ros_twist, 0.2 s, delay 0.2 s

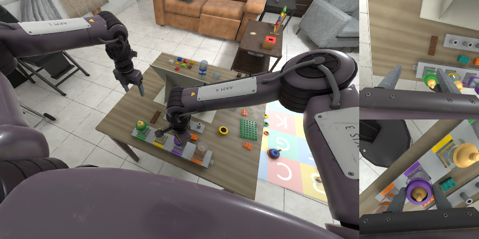R 377 84 123, 0 0 -100, 70 72 0, 55. L 525 350 234, 0 0 -100, -9 -100 0, 76. Base. Head 14 57. Camera 124 20 716, 52 13 -84, 25 -97 0

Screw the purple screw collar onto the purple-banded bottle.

right_twist: {linear: {x: 0.001, y: -0.001, z: -0.003}, angular: {x: -0.02, y: 0.00, z: 0.42}}
right_gripper: {position: 0.048}
left_twist: {linear: {x: 0.000, y: 0.000, z: 0.000}, angular: {x: 0.00, y: 0.00, z: 0.00}}
left_gripper: {position: 0.076}
cmd_vel: {linear: {x: 0.000, y: 0.000}, angular: {z: 0.00}}
head: {pan: 0.00, tilt: 0.00}
